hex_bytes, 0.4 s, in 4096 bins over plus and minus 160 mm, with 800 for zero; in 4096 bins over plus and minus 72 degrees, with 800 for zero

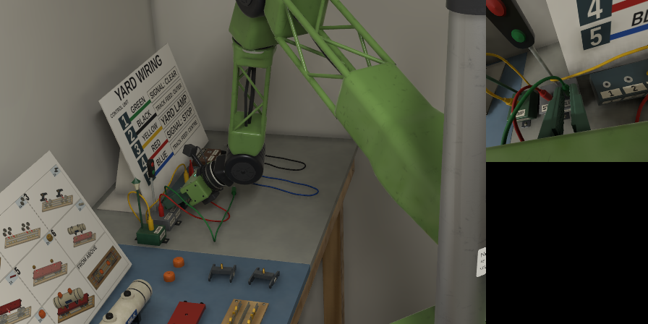R -240 906 1666, -81 55 23, 29 3 96, 12. Base. Camera 945, -3 44 90, 100 7 0

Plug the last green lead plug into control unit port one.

7F48046F78087F37F4C3F800800800
